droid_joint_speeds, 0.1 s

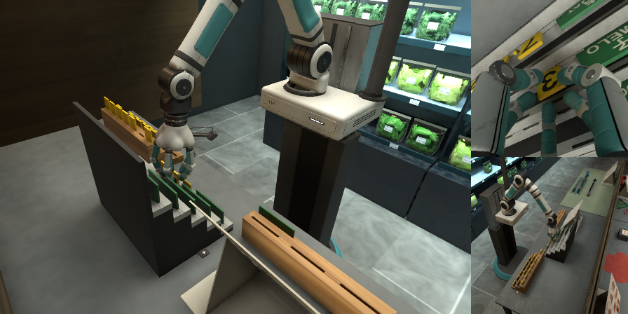R joints 5 27 113 2 33 -8, 576 -38 124, 12 1 -99, 99 3 12, 35, tips 0 -25 146, 25 -6 147, 16 20 147, -16 20 147, -25 -6 147. Torso joints 748. Base. Camera 925 573 627, -58 -61 -55, -74 68 3

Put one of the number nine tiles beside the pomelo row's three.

[0.15, -0.26, 0.13, 0.03, 0.13, -0.17, 0.78, 0.000, 0.000, 0.000, 0.000, 0.000, 0.000, -0.006, -0.014, -0.008, 0.018, -0.021, -0.007, 0.000, 0.000, 0.000, 0.000, 0.000, 0.000, 0.00]
